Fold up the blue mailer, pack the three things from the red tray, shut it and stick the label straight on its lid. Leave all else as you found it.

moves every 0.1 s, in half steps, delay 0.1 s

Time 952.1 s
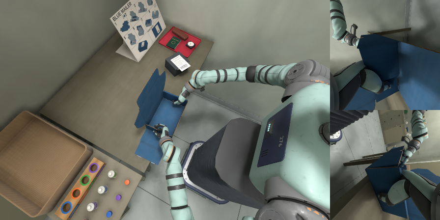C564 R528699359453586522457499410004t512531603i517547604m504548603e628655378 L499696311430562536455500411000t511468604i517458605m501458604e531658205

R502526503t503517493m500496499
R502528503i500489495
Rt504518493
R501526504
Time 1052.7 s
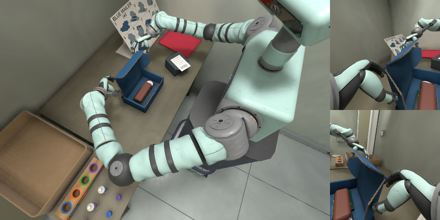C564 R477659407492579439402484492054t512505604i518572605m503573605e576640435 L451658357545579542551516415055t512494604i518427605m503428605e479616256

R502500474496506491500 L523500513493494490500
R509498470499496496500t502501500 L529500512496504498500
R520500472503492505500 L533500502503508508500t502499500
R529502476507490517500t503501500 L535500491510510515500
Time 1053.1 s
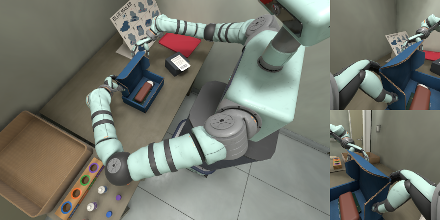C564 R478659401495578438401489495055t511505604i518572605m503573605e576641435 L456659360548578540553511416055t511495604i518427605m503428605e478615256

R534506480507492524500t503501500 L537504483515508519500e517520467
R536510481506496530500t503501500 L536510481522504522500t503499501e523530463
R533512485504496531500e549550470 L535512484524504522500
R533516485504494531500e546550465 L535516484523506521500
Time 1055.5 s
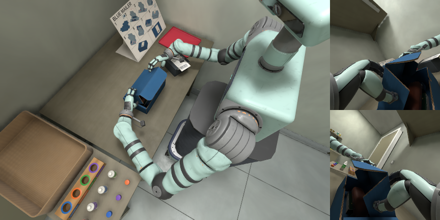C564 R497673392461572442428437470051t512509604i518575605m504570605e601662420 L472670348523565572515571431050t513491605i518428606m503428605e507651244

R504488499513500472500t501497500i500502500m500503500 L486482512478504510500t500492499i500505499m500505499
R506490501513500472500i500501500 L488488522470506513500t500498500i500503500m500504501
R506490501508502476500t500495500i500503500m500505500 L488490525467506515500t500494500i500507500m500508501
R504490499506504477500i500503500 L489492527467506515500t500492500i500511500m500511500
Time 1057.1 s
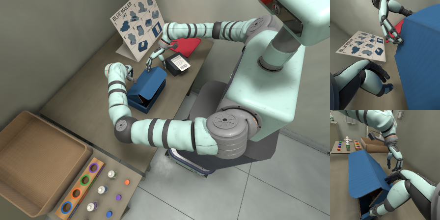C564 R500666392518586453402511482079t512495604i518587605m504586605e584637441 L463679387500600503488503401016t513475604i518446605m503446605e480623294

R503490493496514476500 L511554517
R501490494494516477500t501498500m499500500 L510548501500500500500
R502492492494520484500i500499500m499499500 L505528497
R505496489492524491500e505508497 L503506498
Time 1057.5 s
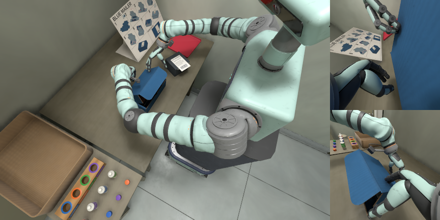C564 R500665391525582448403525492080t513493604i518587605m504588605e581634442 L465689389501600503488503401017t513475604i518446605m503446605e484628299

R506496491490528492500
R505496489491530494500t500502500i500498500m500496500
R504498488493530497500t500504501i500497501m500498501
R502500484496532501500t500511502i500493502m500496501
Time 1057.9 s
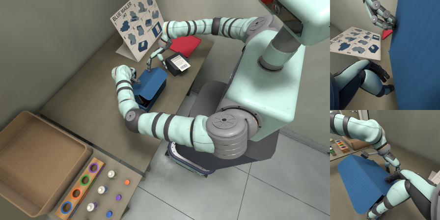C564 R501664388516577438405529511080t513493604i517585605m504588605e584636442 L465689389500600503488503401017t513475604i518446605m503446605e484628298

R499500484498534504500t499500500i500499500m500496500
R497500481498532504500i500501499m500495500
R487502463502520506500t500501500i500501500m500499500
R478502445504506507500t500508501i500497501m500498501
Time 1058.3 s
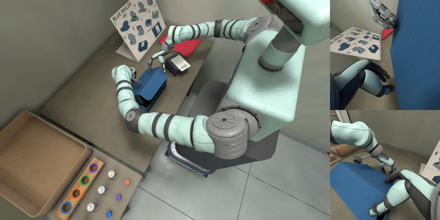C564 R499664385499576435410527533076t513495605i518583605m504586605e585640439 L465689389500600503488503401017t513475604i518446605m503446605e484628299

R475500440504500507500t500508501
R475500447503500505500
R486500468
hold
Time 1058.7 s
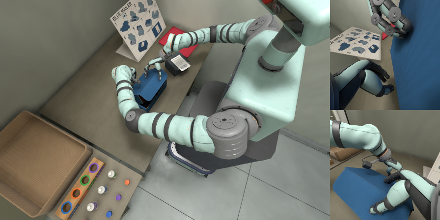C564 R494665374495578437409522535069t513501605i517579607m504586605e578643434 L465689389500600503488503401017t513475604i518446605m503446605e484628299

hold
hold
R502502496504500507500 L512496497500506500500
R503504493510502515500 L523496494500510500500
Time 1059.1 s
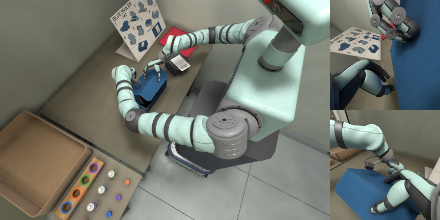C564 R494665373494578438409521535069t513501605i517579607m504586606e578643433 L465689389500600503487503401017t513475604i518446605m503446605e484629298

R504506495512504518500t500503500 L518498495
R504508495512504518500i500499500 L509498496
R504510495511502519500
R504510495513500523500m500499499
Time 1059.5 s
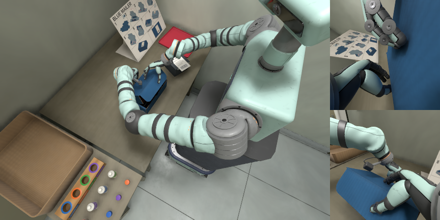C564 R494667373482581445408506539066t513502605i517579607m504584606e583648431 L468689389500600503484503401017t513475604i518446605m503446605e484629297

R505514497516498528500i500499499
R505516497517496532500t499503500m500499500
R503516498515496533500t499504500i500499499m500499500
R502514499515496533500i500499500m500498500
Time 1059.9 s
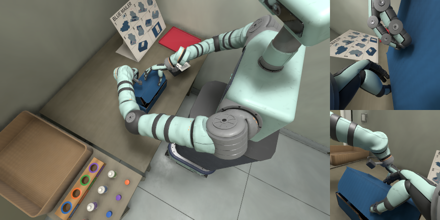C564 R494670373466581453408482536065t514502605i517577606m504583605e591654428 L468689389501600503484503401017t513475604i518446605m503446605e484629297

R502514499513494534500t499505500i500498500m500498500
R503514501512494533500i500498500m500497500
R503510501509496521500t498505500i500498500
Rt498505500i500498500m500497500 Lt500501501
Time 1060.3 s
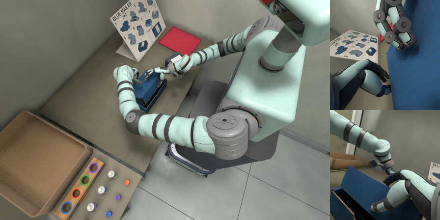C564 R494673373449576458414459530060t515505605i517575606m504580605e598658424 L468689389501600503484503401017t513475604i518446605m503446605e484629298

Rt498505500i500497500
R500500500501500502500m500498500
Rt498505500i500498500m500498500
Rt498505500i500498500m500498500
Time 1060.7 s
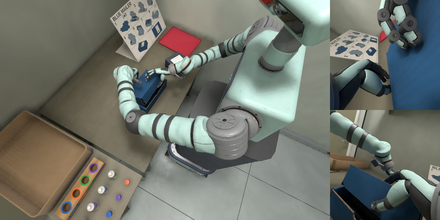C564 R494673372448575459414457529055t515507605i517572606m504578605e599659424 L468689389501600503484503401018t512476605i518446605m503446605e484629298

R498498501t498505500i500498500m500498500
R498498501501500502500i500498500m500498500
R500504500502500506500t498506500i500498500m500498500
R503510498503498512500 Lt501500499
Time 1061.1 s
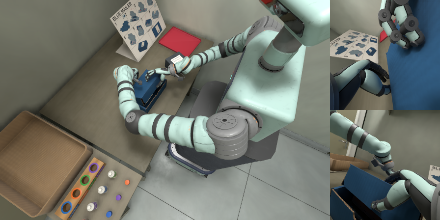C564 R494673373448575459415456529052t515508605i517571606m504575605e599659423 L468689389501600503484503401018t512476605i518446605m503446605e484629298

R506514498503498512500t498505499i500497500m500498500
R508516497504498509500
R507516496t498505499i500495499m500497500 Lt501500500
R507512496499502498500
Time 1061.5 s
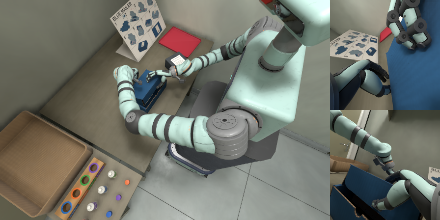C564 R495676372443571459418449527050t515510605i518571606m504575605e604662420 L468689389501600503484503401017t512475604i518446605m503446605e484629298

R507510496497504488500t499505500
R507510496494504477500i500496500 L503496498
R505508497492504474500t500505500
R503508498492502474500i500498500e470482520
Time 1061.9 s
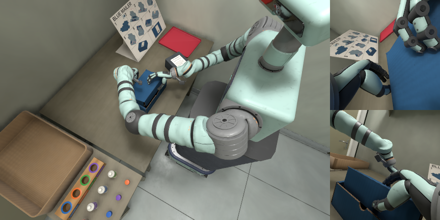C564 R496679371449575458414459531050t514509605i518568605m504576605e601661421 L468689389501600503484503401017t512475604i518446605m503446605e484629297

R502506499495502482500e478486517
Rt499506499
Lt502501501
hold
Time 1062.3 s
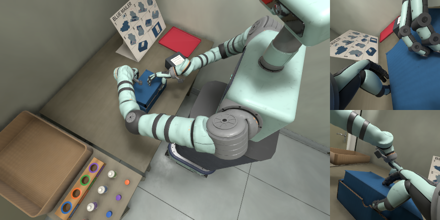C564 R497680371456579457411468533049t514509604i518567605m505576605e599659423 L468689389501600503484503401017t512476604i518446605m503446605e484629297

R500502500499500496500
R502500499494500484500t499504500i500501500
R502500499489502473500t499500500i500504500m499496500
R502500499487502470500t500496500i500505500
R503500498488502472500t500495500i500505500m498496500
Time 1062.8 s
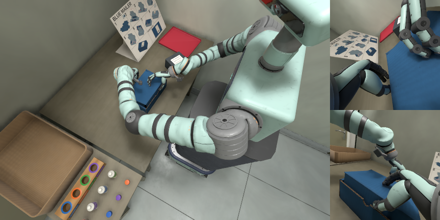C564 R497680370466581453408482535051t513509604i518569605m505577605e594657425 L468689389501600503484503401018t512476605i518446605m503446605e484629297

R508508497495502489500t500494500i500505500m498498500
R511518495502502506500t500497500i500503500m498497500
R513522494505502511500t500496500i500504500m498500500 Lt501500499
R510522493507502510500
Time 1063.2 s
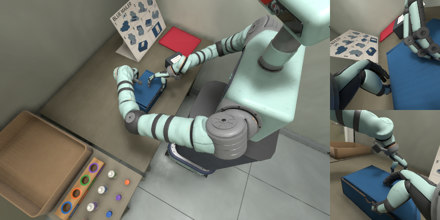C564 R499683370469582451408487537058t513504604i518574605m504577605e596659423 L468689389501600503484503401018t513476605i518446605m503446605e484629297

R505516497t500498500
R503512498
R502512499499500498500m498497501
R502512499
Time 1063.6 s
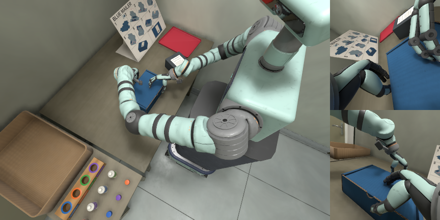C564 R499684370464581454409481537063t513502604i518577605m505579604e599660422 L468689389501600503484503401017t513475604i518446605m503446605e484629298

R501512497m497495502 Lt500501501
hold
Rm496494502
hold
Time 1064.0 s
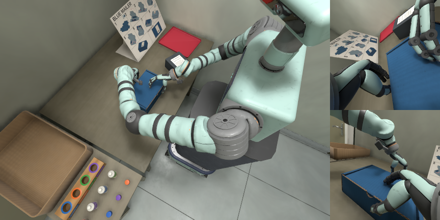C564 R499685370464581454409480537063t513502604i518577605m505579604e599660421 L468689389501600503484503401018t512476605i518446605m503446605e484629298

R499510498m496493502
R501502497 L497490499
R503494498m496493502 L496480501t501500500
R506480498m496492501 L494470499
R511468505501500497500t500504500i500496500m499495500e495486518 L493462493
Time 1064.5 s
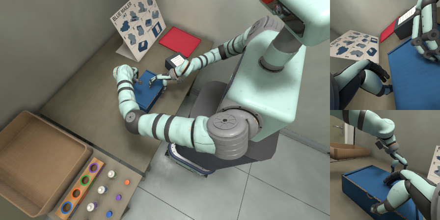C564 R500683370465581454409482537062t513502604i518577605m502576606e598660422 L467686389501600503484503401018t513476605i518446605m503446605e483627297

R522454519507504503500t500509500i500491500m502496499e512486521 L493446483
R534450530514508510500t500513500i500487500m503493499e532492515 L491436472502500499500t500496500i500502500m500503500
R543462536521514513500t500512500i500487500m502488499e548500504 L488442450503494498500t500494500i500504500m500505500
R547478541526516514500t500511500i500488500m501487500 L487454427506488494500t499494500i500504500m500505500
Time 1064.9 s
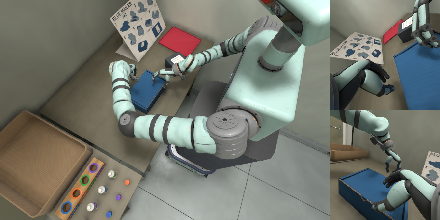C564 R506674376458583464413473541039t513513604i518564605m504566605e605658425 L465674382501600504486504401013t513473605i518448605m503448605e479621288

R547484541528518517500t500509500i500495500m500495500 L489466411506484491500t499495500i500505500m500504500e486482403
R547486541528518517500t500503500i500496500m500495500 L489476404507482488500t500495498i500503499m500502499e495484398
R546486544528518517500t500503500 L488480400507480488500t501487495i500508497m500505498
R546488544528518517500t500502499i500497499m500497499 L488480402507480488500t501500500i500501500m500501500
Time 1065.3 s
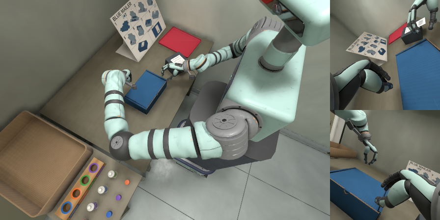C564 R515671386446583485421456544025t513520604i518558605m504558606e620659423 L462668365506599509498510400003t513468604i518452605m503452605e477618265

R548488543528518517500t501512497i500491498m500495498e561492491 L488480402507482488500t500503501
R548488543528518517500t500502500i500499500m500499500 L490480401507482488500
R545488542528518517500t501507498i500496499m500497499 L489480404507480488500
R546490544527518516500t499495501i500504501m500502501 L491480410508482490500
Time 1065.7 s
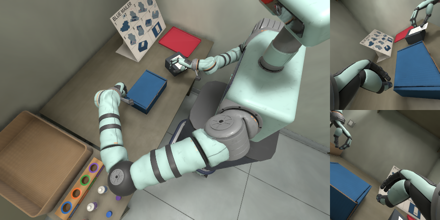C564 R526668398434574513436436542015t513526603i518553604m504555605e634656421 L460663341513598517516515402003t513468604i518453605m503453605e483613243

R546490544527518516500e549480491 L492484426506486491500
R544488545528518517500i500504501e543480493 L493488447503490493500
R543490543526518517500e539482491 L498492472501494497500
R541492540524516515500
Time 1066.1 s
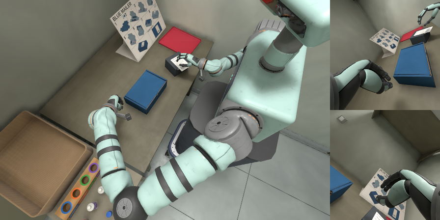C564 R536665408429561536450421535021t512522604i518556605m504556605e645651419 L458661328515596522525518405003t513468604i518453605m503453605e488609233

R535490534522514512500 L500498500
R527492526517510511500
R515496512509506506500 L502498499
hold
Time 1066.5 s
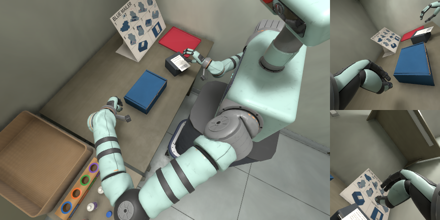C564 R541664414428550547458414528021t512522604i518556605m504556605e649649418 L458661329515596521525517405003t513468604i518453605m503453605e488609233

hold
hold
hold
B496500500
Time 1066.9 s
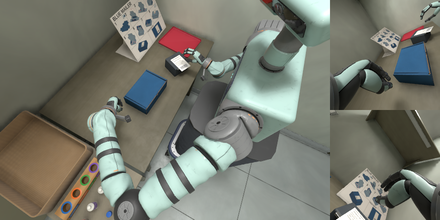C564 R541664414428550548458413528021t512522604i518556605m504556605e649649417 L458661328515596521525517405003t513468604i518453605m503453605e488609233

B483500501
B468500502
R513492494 B458501502
B456501502
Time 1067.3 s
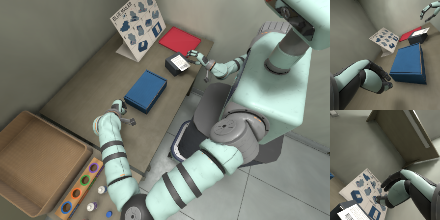C564 R551664408428550548458414528021t512522604i518556605m504556605e660649412 L468661322516596521525517405003t513468604i518453605m503453605e500608226

B461500502
B474500501
hold
hold
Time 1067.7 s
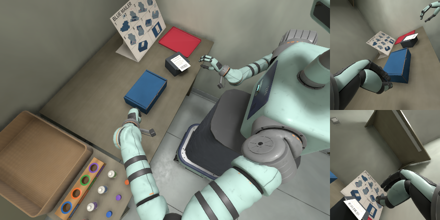C564 R563663401427549548459413527021t512522604i518556605m504556605e669649406 L481660315515596522525518405003t513468604i518453605m503453605e510609221

hold
hold
hold
hold
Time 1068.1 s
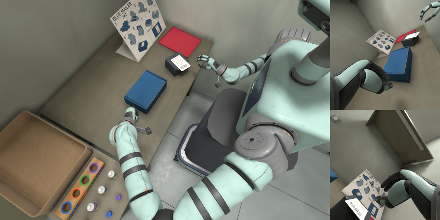C564 R561664402428550548458413527021t512522604i518556605m504556605e669649407 L479661316515596522525517405003t513468604i518453605m503453605e510609221

hold
hold
hold
hold
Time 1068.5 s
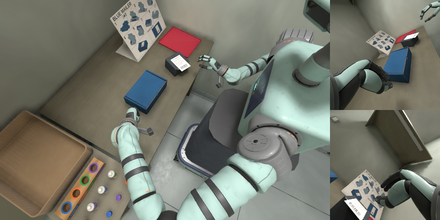C564 R561664402428550548458414528021t512522604i518556605m504556605e669649407 L479661316515596521525517405003t513468604i518453605m503453605e510609221

R493520504
R483544511
R477556516
R475560517
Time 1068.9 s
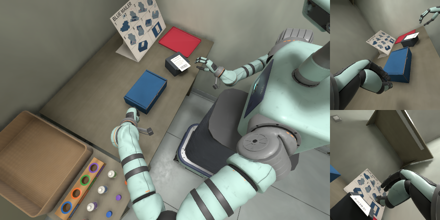C564 R557672405428550548458413527021t512522604i518556605m504556605e665653405 L479661316515596522525517405003t513468604i518453605m503453605e510609221

R473558518e466520499
R473552518e465518502
R475534517e468514502
R475518517
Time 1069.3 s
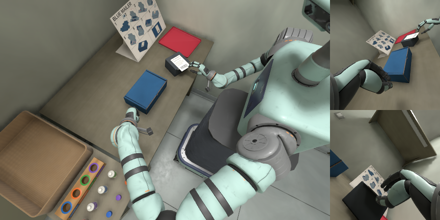C564 R551684409427550548459413527021t512522604i518557605m504556605e658657405 L479661316515596521525517405003t513468604i518453605m503453605e510609221

R473506518
R475500517
R486496512
hold
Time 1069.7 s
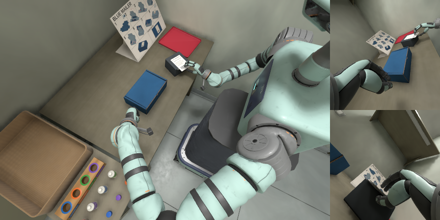C564 R545685412428550548458413527021t512522604i518556605m504556605e654658406 L479661316515596521525517405003t513468604i518453605m503453605e510609221

hold
Rt500502500i500498500m500497500
R502498499t500504500i500496500m500495500
Ri500496500
Rt500504500i500496500m500495500
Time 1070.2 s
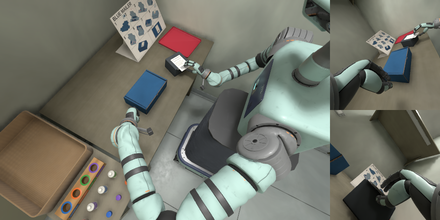C564 R545685412428550548458413527016t512524604i518554605m504553605e654658406 L479661316515596521525517405003t513468604i518453605m503453605e510609221

Ri500496500m500495500
Rt500503500i500495500m500495500
Rt500503500i500495500m500495500
Rt500503500i500495500m500495500
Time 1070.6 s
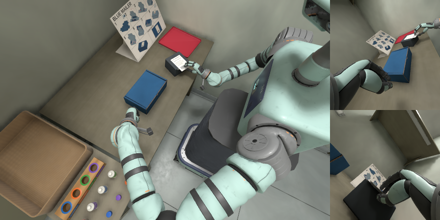C564 R545685412428550548458413527008t513528604i518549605m504548605e654658406 L479661316515596522525517405003t513468604i518453605m503453605e510609221

Rt500503501i500495500m500500499
Rt500503500i500495500m500500499
Rt500504500i500499499
Rt500505500
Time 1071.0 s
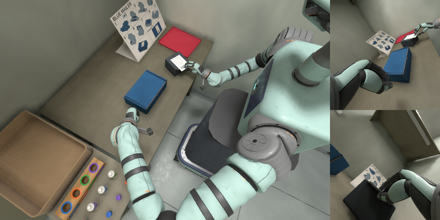C564 R545685412428550548458413527003t513531605i518546606m504547605e654658406 L479661316515596522525517405003t513468604i518453605m503453605e510609221

Rt500502500i500495499
Rt501506498i499491498m500498499
Rt501511495i499487496m500496498
Rt501513495i498487495m500495498
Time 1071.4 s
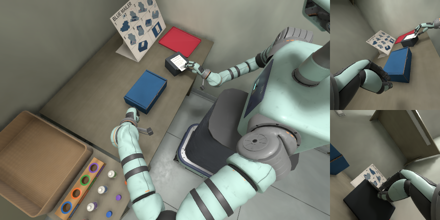C564 R545685412428550548458413527001t513533605i518545606m504547605e654658406 L479661316515596522525517405003t513468604i518453605m503453605e510609221

Rt501512495
hold
hold
Rt502510496
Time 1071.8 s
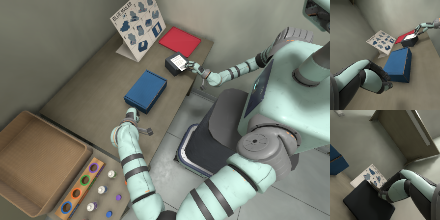C564 R545685412427550548458413527000t512534604i516545606m503546605e654658406 L479661316515596522525517405003t513468604i518453605m503453605e510609221

hold
hold
hold
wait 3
R503488501
